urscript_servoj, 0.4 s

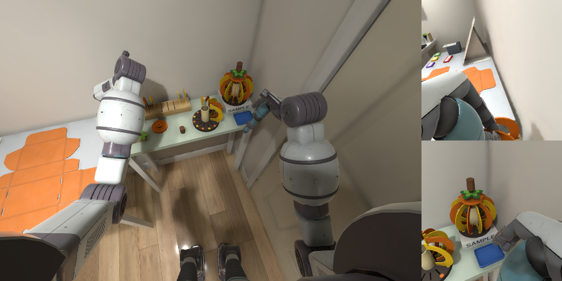R joints 10 13 1 133 15 -93 49, 538 -196 211, 12 46 -88, 88 -46 -12, 119, tips 21 -14 152, 30 130 154, 6 130 155. L joints 35 13 -10 94 -32 -112 105, 704 398 165, 31 18 -93, 32 -95 -8, 0, tips 21 -49 152, 25 -66 155, 9 -56 79. Torso joints 554. Base. Camera 117 -4 757, 51 -3 -86, -6 -100 0
servoj([0.1794, 0.2246, 0.0101, 2.3272, 0.2688, -1.6202, 0.8586]) # right
rq_move(0) # right
set_thumb([0.021, -0.014, 0.152]) # right
set_index([0.030, 0.130, 0.154]) # right
set_middle([0.006, 0.130, 0.155]) # right
servoj([0.6111, 0.2310, -0.1730, 1.6358, -0.5618, -1.9589, 1.8342]) # left
rq_move(255) # left
set_thumb([0.021, -0.049, 0.152]) # left
set_index([0.025, -0.066, 0.155]) # left
set_middle([0.009, -0.056, 0.079]) # left
set_torso([0.554])
set_base([0.000, 0.000, 0.0000])

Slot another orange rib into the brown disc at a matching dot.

servoj([0.1780, 0.2243, 0.0087, 2.3258, 0.2669, -1.6192, 0.8587]) # right
servoj([0.4278, 0.2613, -0.2276, 1.9478, -0.4528, -1.8277, 1.5630]) # left
rq_move(254) # left
set_thumb([0.024, -0.063, 0.147]) # left
set_index([0.028, -0.051, 0.148]) # left
set_base([0.000, 0.000, -0.0001])
